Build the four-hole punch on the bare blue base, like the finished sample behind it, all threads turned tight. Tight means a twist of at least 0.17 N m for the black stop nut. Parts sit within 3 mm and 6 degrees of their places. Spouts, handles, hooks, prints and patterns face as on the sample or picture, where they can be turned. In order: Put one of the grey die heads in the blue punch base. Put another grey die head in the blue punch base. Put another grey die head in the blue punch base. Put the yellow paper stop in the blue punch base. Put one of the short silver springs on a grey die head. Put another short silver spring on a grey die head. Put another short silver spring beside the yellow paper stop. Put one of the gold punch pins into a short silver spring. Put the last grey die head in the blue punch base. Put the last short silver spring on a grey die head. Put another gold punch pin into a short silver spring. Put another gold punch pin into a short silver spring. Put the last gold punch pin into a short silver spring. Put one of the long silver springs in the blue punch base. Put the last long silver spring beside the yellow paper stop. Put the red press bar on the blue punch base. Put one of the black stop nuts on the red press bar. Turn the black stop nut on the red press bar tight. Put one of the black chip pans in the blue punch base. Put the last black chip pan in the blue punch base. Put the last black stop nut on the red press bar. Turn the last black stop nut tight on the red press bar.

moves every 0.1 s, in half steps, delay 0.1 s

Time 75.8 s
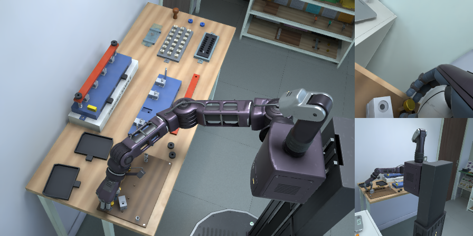C554 R469816379500600500452500412025t513520604i520558605m505558606r492533556l482533550e529765443

hold
Rt500505500i500495500m500494499
Rt500504500i500495500m500494499
Rt500504500i500495500m500495500
Rt500504500i500495500m500495500
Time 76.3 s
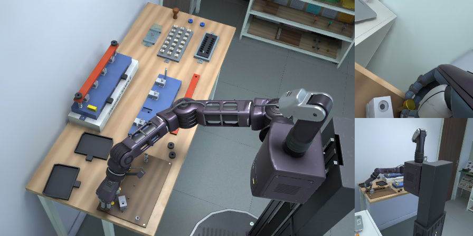C554 R469816380500600500452500412012t513526605i520551605m505549605r492533556l482533550e529765443

Rt500499500i500495500m500501500
Rt500505499i499499500m500498499
Rt501511496i499497498m500496497r500501498l500500499
Rt501514496i499497498m500494498r500500497l500500498
R500488498t501511497i499495498l501500498
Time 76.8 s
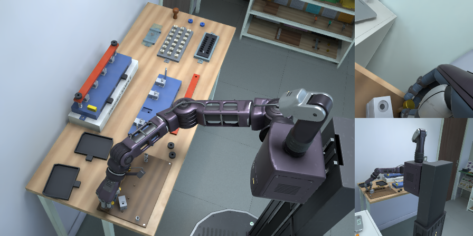C554 R469816380500600500452500412009t513528604i520550605m505549605r492534554l482533549e529765443

R500470498i499494498m500494498r500500498l501500498
R506452511500502500500r500500498l501500498e496466524
R512440533500504500500r500500498l500500498e503462549
R520444560500508500500t501511496r500500498l500500498
R525462586500512500500t501513496i498494498m499493497r500500498l500500498
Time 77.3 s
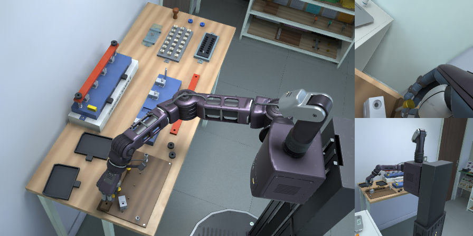C554 R471805386500600500450500414009t513528604i520549605m505548606r492533551l482533546e530759452

R531476601500514500500t501514495i498493497m499492496r500500498
R532484605500514500500t501515495r500501498l500501498
R532488605500514500500
R530492603500514500500i499493498e555490581
R530492603500514500500r499501499l500501499e560490576
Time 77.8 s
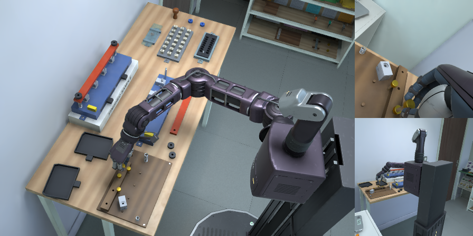C554 R478801414499600500439499421008t513528604i520549605m504548605r492534548l482534543e542757476

R532490603500514500500t501512496i499494498m500494497e563490570
R532492605500514498500t501510497i499495498m501495498e566490565
R532490605500516500500r500501499l500501500
R530490603500516500500
R530490603500514500500t500510497r500501499
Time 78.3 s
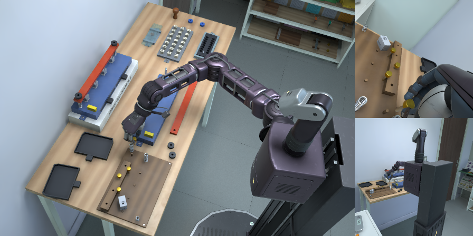C554 R486798441499600499429498430009t513528604i520550605m506548606r491536547l482535543e559754492

R532490605500514500500
R532492607500514500500
R532494605500514500500
R530494605500514500500
R530496605500516500500
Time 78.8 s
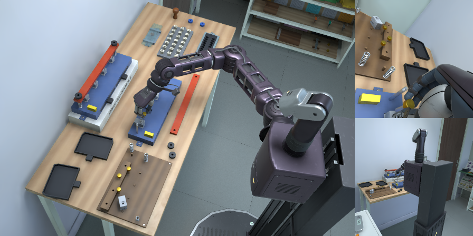C554 R494797470498600499420498439009t513528604i520549605m506548606r491536547l482535543e576753501

R530496605500516500500e548488517
R530496605500514500500e542484514
R530496603500514500500
R530498605502516500500
R532502605502516500500
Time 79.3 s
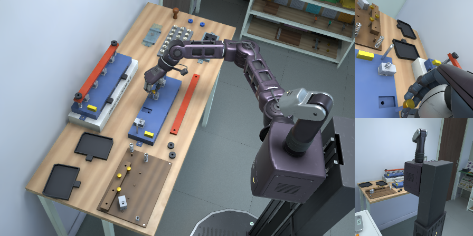C554 R501796498498600499413497451009t513528604i520549605m506548606r491536547l482535543e587750505

R531504601500514500500
R527508596500514500500
R522508579500512500500t500511497m499494497
R516506556502508500500t501513496i499494498m499493496
R509504530
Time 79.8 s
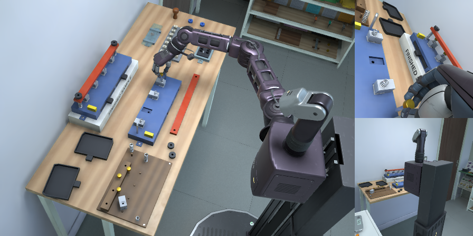C554 R508798521497600498408497461008t513528605i520549605m505548605r491536547l482535543e589750505

R504500511t501514495
hold
hold
hold
R500500498
R502502498500502498500
